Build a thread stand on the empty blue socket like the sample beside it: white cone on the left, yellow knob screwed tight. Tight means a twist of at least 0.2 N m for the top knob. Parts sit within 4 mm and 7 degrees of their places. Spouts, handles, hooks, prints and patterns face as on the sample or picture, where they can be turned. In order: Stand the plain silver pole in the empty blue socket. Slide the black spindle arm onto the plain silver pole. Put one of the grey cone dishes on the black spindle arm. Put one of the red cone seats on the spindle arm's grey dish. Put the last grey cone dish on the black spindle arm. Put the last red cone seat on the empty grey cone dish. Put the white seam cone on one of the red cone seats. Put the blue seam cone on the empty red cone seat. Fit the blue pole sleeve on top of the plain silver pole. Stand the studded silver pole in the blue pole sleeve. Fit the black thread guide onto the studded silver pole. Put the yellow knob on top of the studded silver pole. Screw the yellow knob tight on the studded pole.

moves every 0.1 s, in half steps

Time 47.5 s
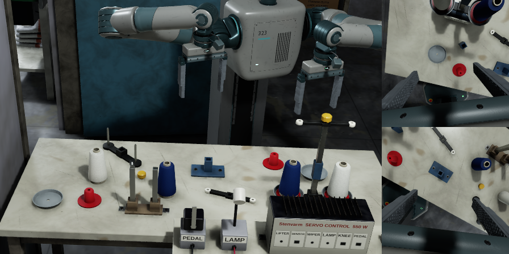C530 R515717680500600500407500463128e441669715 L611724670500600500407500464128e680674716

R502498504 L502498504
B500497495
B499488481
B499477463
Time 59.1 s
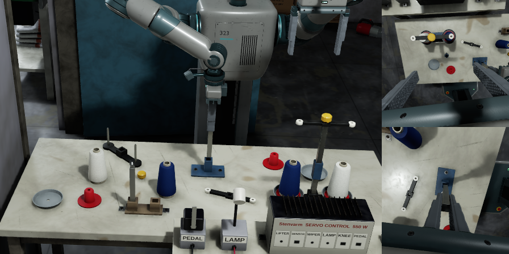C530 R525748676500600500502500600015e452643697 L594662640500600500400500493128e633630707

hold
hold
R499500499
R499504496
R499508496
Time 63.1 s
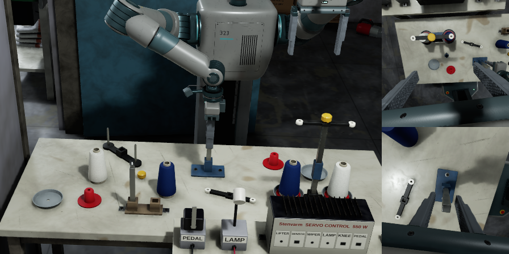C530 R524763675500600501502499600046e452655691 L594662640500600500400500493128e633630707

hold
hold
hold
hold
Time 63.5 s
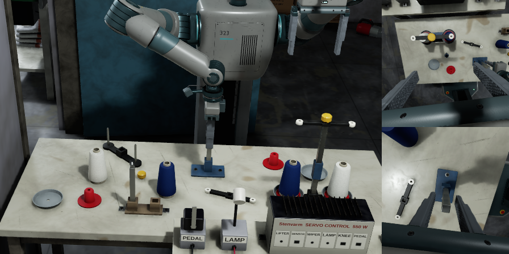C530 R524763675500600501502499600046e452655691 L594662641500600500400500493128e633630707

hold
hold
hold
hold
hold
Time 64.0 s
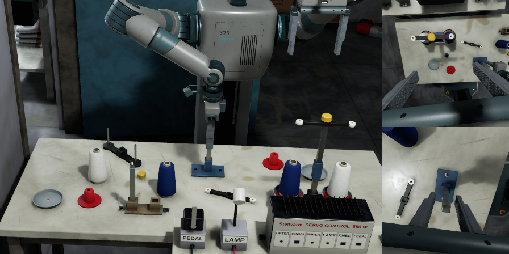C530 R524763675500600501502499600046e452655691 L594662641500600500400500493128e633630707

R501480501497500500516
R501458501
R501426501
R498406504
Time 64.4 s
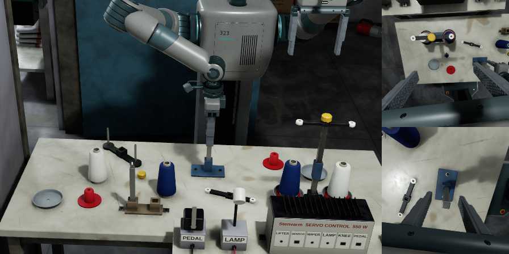C530 R524759675500600500502500600062e451652693 L594662640500600500400500493128e633630707

R482410510500506500500e473458538
R460430515500512500500e455468543
R426462526501522501500e430486550
R399490535503528500500e406508558
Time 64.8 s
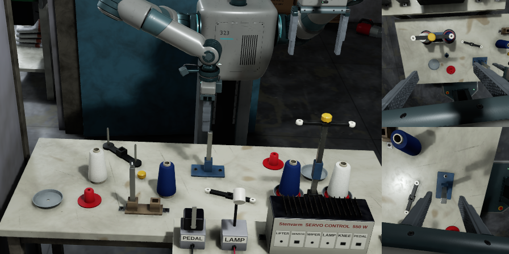C530 R521745676500600499506501600062e443646700 L594662641500600500400500493128e633630707

R380512541503534500500e382544561
R372522543500536500500e369576564
R372528543500536500500e365594571
R369530543499538501500e374592584
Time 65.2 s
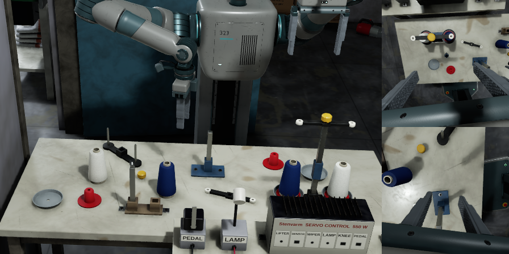C530 R498748683501600500528500596062e422655712 L594662641500600500400500493128e633630707

R370532542501538501500e382598593
R372532543500538503500
R372532543501536501500e401602611
R372532543500536503500e409604620
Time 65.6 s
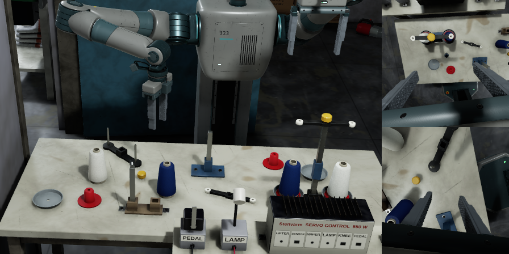C530 R476753690501600500548500588062e402672730 L594662641500600500400500493128e633630707

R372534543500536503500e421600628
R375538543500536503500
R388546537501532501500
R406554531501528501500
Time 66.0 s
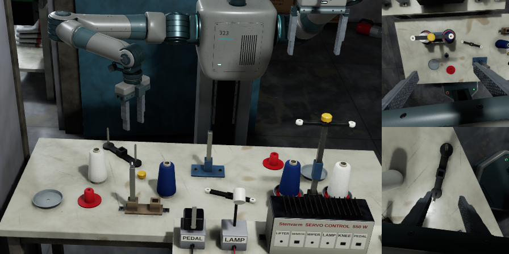C530 R458759696501600500563500577062e390689752 L594662641500600500400500493128e633631707

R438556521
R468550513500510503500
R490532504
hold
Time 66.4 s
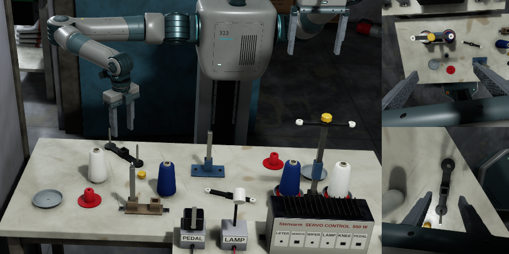C530 R447769699500600500571500570062e388695760 L594662641500600500400500493128e633631707

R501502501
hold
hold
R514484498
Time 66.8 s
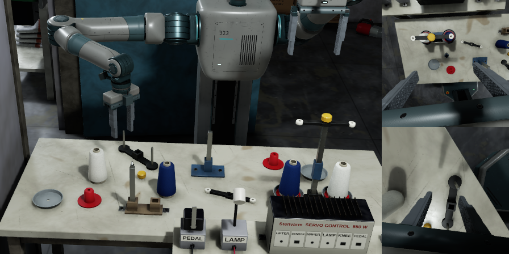C530 R447769699500600500571500570062e388695760 L594662641500600500400500493128e633631707

R529472493
R553472484
R566484481
R557506486
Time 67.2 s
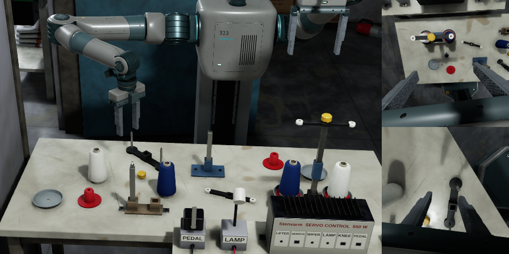C530 R454766697500600500571500570062e390691752 L594662641500600500400500493128e633631707

R536520492
R516522499
hold
hold
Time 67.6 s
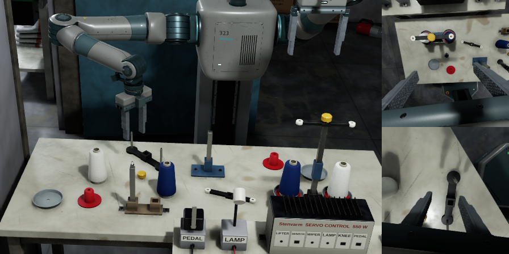C530 R458769696500600500571500570062e392689747 L594662640500600500400500493128e632631707

hold
hold
R513484499499498499500
R529472496
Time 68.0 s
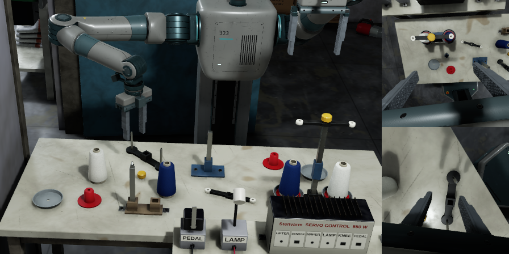C530 R458769696500600500571500570062e392689747 L594662641500600500400500493128e633631707

R550472490500496500500
R566484486500496500500
R556506487
R534522493500498500500
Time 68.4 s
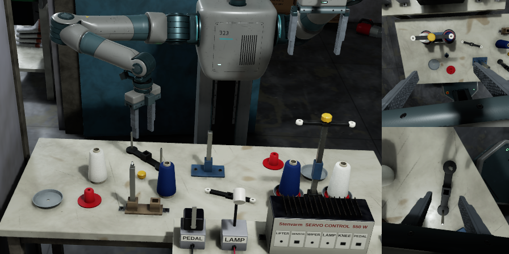C530 R466766694500600500570500572062e396685737 L594662641500600500400500493128e633631707

R513522499
hold
hold
hold
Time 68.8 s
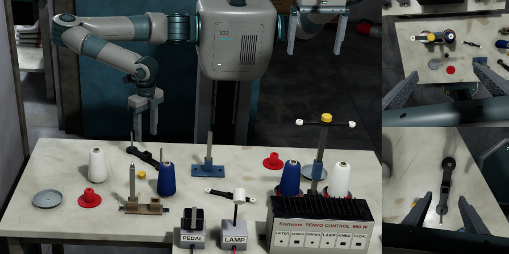C530 R469769693500600500569500572062e397685735 L594662641500600500400500493128e632630707

hold
hold
R500514503
R500534503
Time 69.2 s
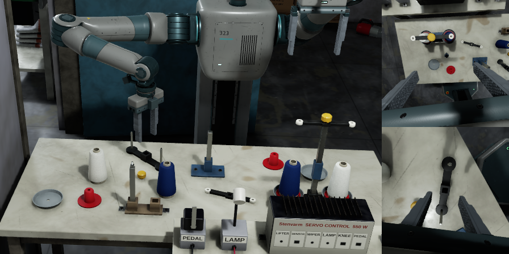C530 R469770693500600500569500572062e397685735 L594662641500600500400500493128e633631707

R501560501
R503578500
R503586500
R501584501
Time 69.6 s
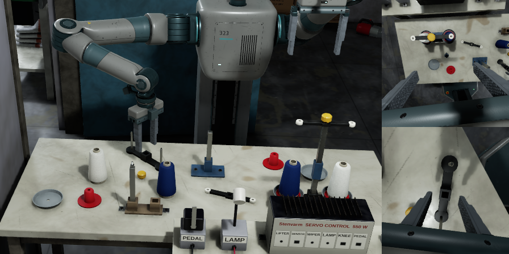C530 R469779693500600500569500572062e398689732 L594662641500600500400500493128e633631707

R501568501e507536483
R501550501
R503528500
R501512501
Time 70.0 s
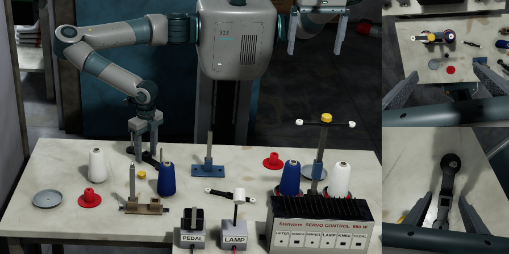C530 R469791693500600500569500572062e398694730 L594662641500600500400500493128e633630707

hold
hold
R501498501500500500460
R501498501500500500460
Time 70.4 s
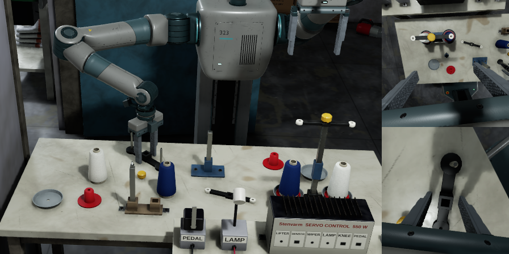C530 R469792693500600500569500572062e398695730 L594662641500600500400500493128e633630707

R501498501500500500460
R501498501500500500490
R501498501500500500490
R501498501500500500490
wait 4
R503478503
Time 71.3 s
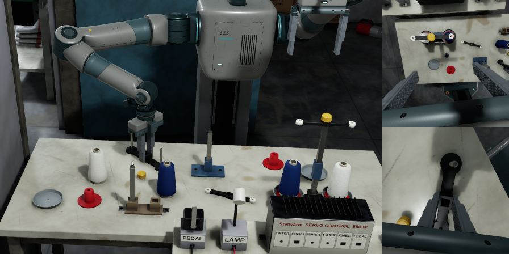C530 R469792693500600500569500572029e398695730 L594662641500600500400500493128e633630707

R507458502
R519426497499494501500 L503498503
R533406492499488501500
R552392486500480500500e523448463
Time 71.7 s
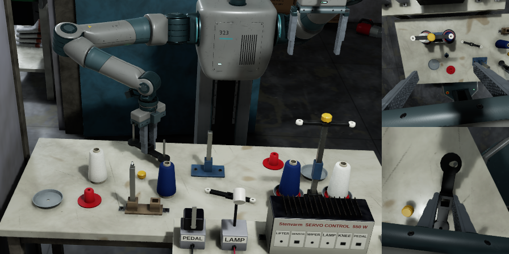C530 R472780692500600499566501575029e399691730 L594661641500600500400500493128e633630707

R563390483500476500500e535442449
R572390481500474500500e544434441
R576392480500472500500e554432438
R579394477500472500500
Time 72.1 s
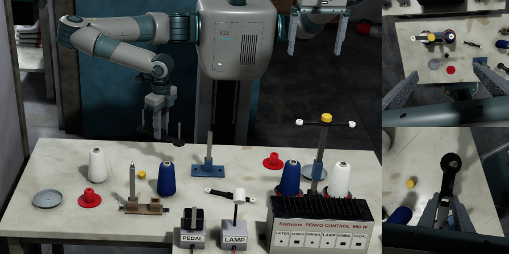C530 R484762688500600499554500584029e405681721 L594662640500600500400500493128e633630707

R580396479500470500500
R585402477500468500500
R593412475500466500500
R603432471500462500500
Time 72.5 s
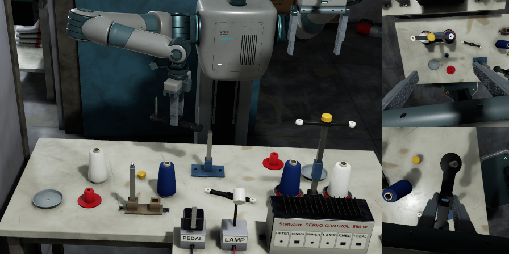C530 R498747684500600499538501593029e416670711 L594662640500600500400500493128e633630707

R613452467500458500500e599458421
R618472466500456500500e606468420
R615486466500456500500e606478426
R599504472499464499500e589496438
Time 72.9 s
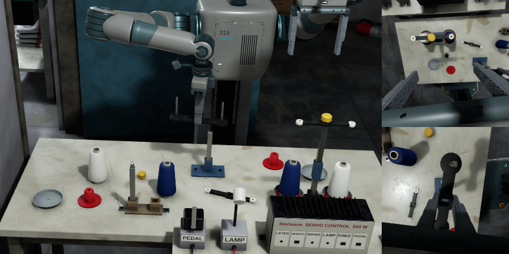C530 R517742678499600500513500599029e433664698 L594662640500600500400500493128e633630707

R578518478499472499500e572508451
R546532488499482499500
R523536495
R507526499
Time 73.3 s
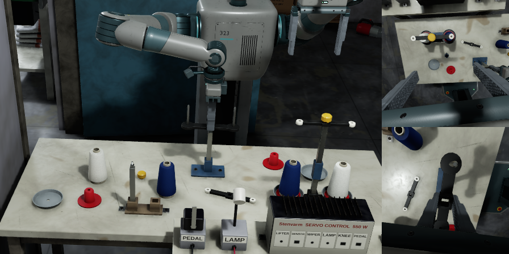C530 R525747676500600500503500600029e442665691 L594662640500600500400500493128e632630707

R503514503
hold
R500498503
hold
hold
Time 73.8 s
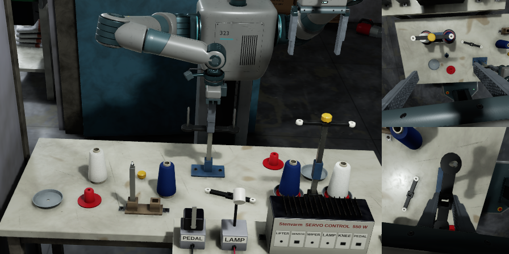C530 R525748676500600500503500600029e443666691 L594662640500600500400500493128e632630707

hold
R501498501
R501502501
R501508499
R501510499
R500512500
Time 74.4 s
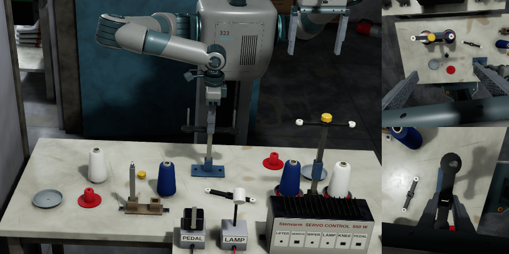C530 R525750675500600500503500600029e443667691 L594662640500600500400500493128e632630707

R501512501
R500512503
hold
hold
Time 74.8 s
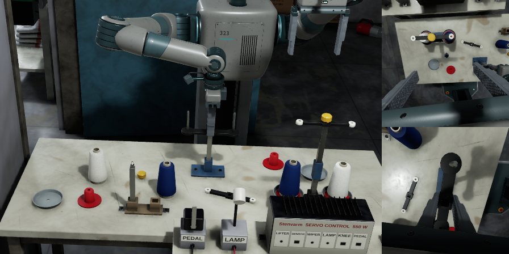C530 R525752675500600500503500600029e443669690 L594662640500600500400500493128e632630707

hold
hold
R503518503
R503538503
R500560503
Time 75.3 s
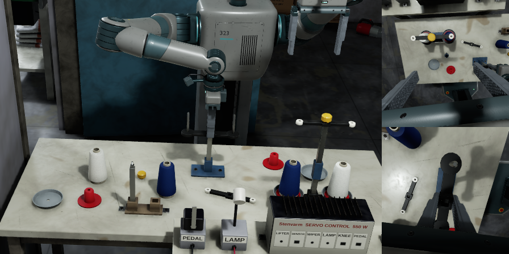C530 R525755675500600500503500600029e443670689 L594662641500600500400500493128e632630707

R500568500e506538486
R500574503e508542485
R501576501e508546485
R500574503e509544486
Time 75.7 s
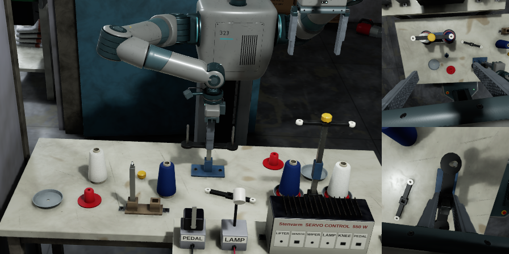C530 R525767675500600500503500600029e444677687 L594662640500600500400500493128e633630707

R500566503
R500554503
R500540503
R501524501
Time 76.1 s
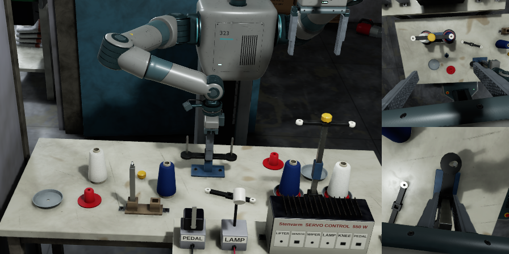C530 R525777675500600500503500600029e445683686 L594662640500600500400500493128e633630707

hold
hold
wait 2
R501498501
hold
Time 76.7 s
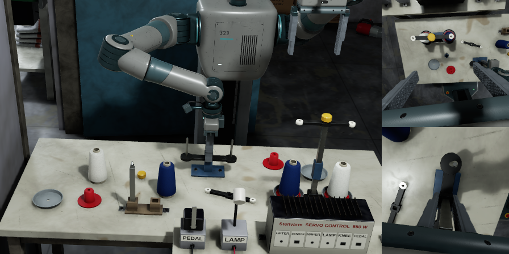C530 R525778675500600500503500600029e445684685 L594662640500600500400500493128e632630707

hold
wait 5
R500498503500500500521
hold
hold
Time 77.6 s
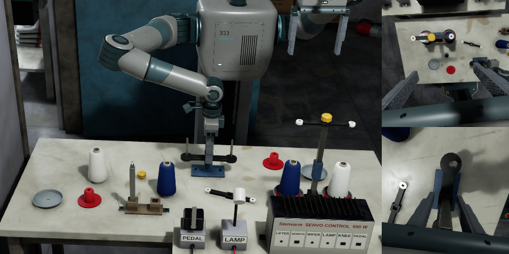C530 R525778675500600500503500600050e445684685 L594662640500600500400500493128e633630707

R501498501
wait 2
R501480501500500500540
R500458503500500500540
R500422500500500500540
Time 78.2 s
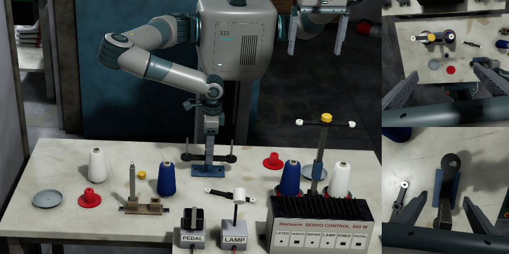C530 R525775675500600500503500600092e445682686 L594662640500600500400500493128e633630707

R500394503500500500540
R501372501e492426521
R503368503e496424522
R511384503e506434516
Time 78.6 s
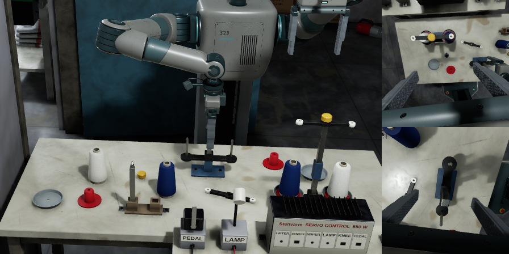C530 R525754675500600500503500600123e443671689 L594662641500600500400500493128e633630707

R527408503e521448505
R555446501
R584478500
R609510501
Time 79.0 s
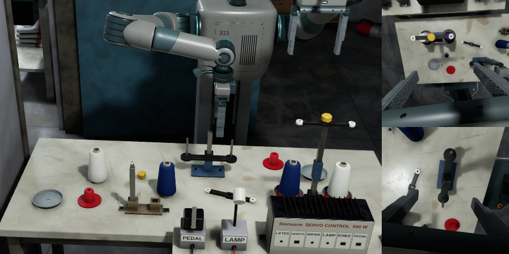C530 R532745675500600500503500600123e449664688 L594661641500600500400500493128e632630707

R623530502
R630540504e633516453
R632544502
R632546502
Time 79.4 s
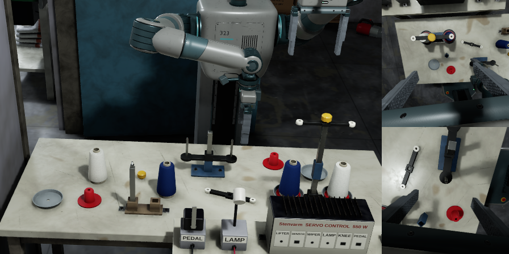C530 R556752675499600500503500600123e471666680 L594662640500600500400500493128e632630707

R632546502
R632548502
R630546501
R630546501e629538494
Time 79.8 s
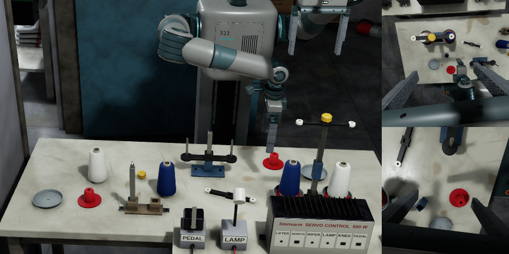C530 R578760675499600500503500600123e493672676 L594662640500600500400500493128e632630707

R630546501
R629546502
R629548502
R627550501
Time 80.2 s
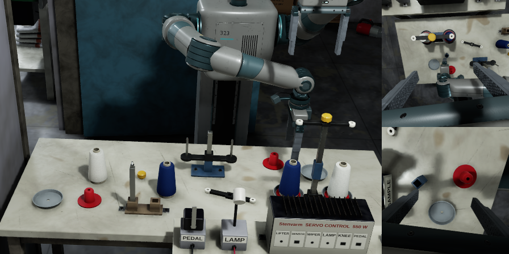C530 R600769675499600501503499600123e515679677 L594662640500600500400500493128e633630707

R625554501
R610560500
R592566500
R559562500
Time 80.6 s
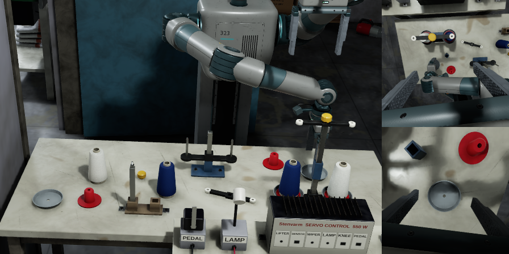C530 R618779675499600501503499600123e535689682 L595662640500600500400500493128e633630707

R530554500
R507534499
hold
hold
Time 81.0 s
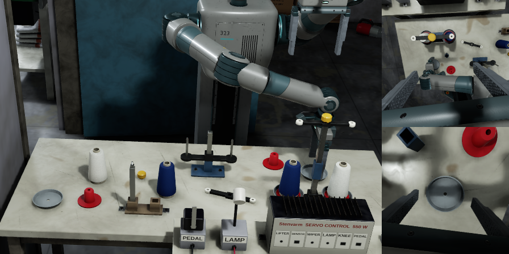C530 R621785675500600500503500600123e539694683 L594662640500600500400500493128e632630707

hold
hold
hold
hold
R494498500
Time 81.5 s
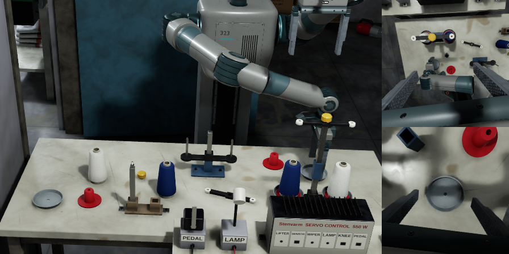C530 R621785675500600500503500600123e539694683 L594662640500600500400500493128e632630707

hold
hold
hold
hold
R499514501
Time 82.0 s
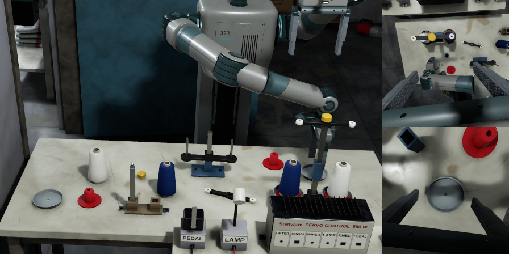C530 R620785675500600500503500600123e539694683 L594662640500600500400500493128e632630707

R499528501
R500540503
R500538503
R500526503
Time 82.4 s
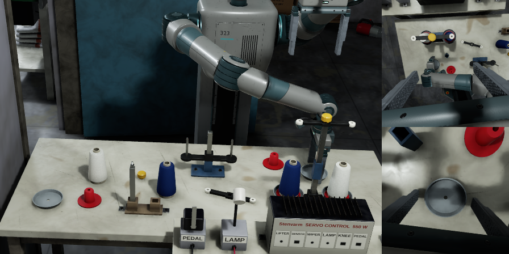C530 R621791675500600500503500600123e540698684 L594662640500600500400500493128e632630707

hold
hold
R497498503
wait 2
R499498501500500500469
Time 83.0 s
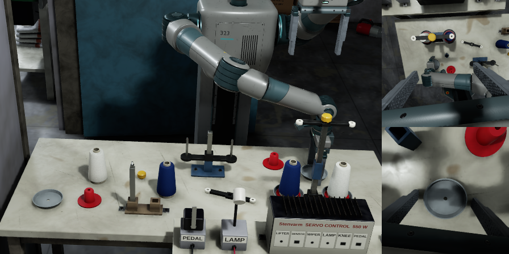C530 R620792675500600500503500600123e540699684 L594662640500600500400500493128e632630707

hold
hold
hold
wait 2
R496478501
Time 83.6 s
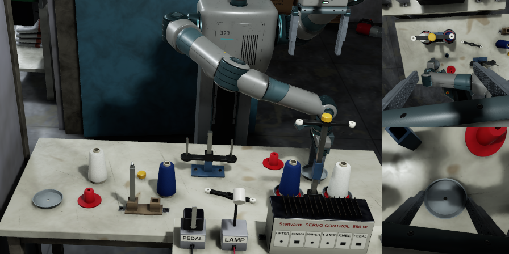C530 R621792675500600500503500600096e540699684 L594662640500600500400500493128e632630707

R490456501
R469432501
R445422501
R415418501
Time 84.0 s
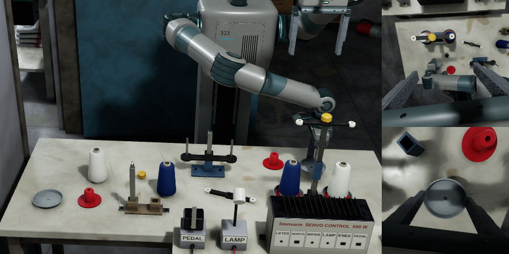C530 R618785675500600500503500600096e535692682 L595662640500600500400500493128e632630707

R395420500
R381426503e387434473
R375430502
R374434504
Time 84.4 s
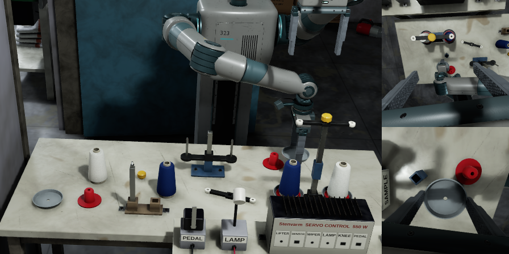C530 R599771675501600499503501600096e516681677 L594662640500600500400500493128e633630707

R372434502
R372436502
R371434501
R371436503
